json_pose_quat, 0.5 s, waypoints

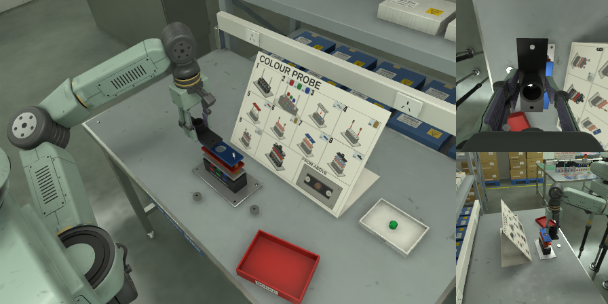R 634 204 195, 0 0 -100, 100 -2 0, 43. Base. Camera 267 -413 820, 41 56 -72, 73 -67 -11
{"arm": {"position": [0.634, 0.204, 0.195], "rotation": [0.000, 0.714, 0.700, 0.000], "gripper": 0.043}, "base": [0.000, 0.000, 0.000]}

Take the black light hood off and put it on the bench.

{"arm": {"position": [0.563, 0.347, 0.081], "gripper": 0.038}}
